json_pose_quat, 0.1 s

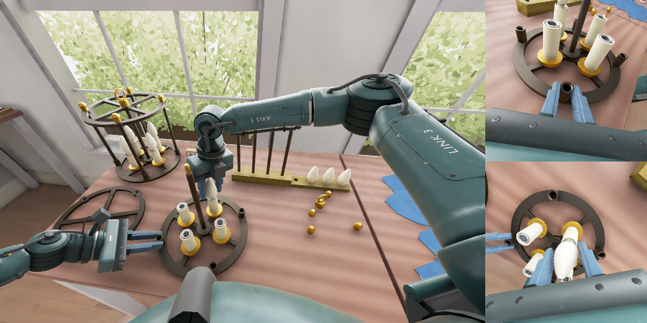R 453 3 118, -7 13 -99, 44 -89 -15, 40. L 383 163 33, 16 -85 -50, -98 -18 0, 20. Base. Camera 112 -17 515, 74 -16 -66, -21 -98 0
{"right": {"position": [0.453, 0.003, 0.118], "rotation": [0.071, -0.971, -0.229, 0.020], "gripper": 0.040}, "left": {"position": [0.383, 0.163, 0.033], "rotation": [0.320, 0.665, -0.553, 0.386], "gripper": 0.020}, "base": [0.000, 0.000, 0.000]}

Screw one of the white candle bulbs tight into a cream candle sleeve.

{"right": {"position": [0.452, 0.003, 0.118], "rotation": [0.065, -0.890, -0.449, 0.036]}, "left": {"rotation": [0.318, 0.666, -0.553, 0.387], "gripper": 0.016}}
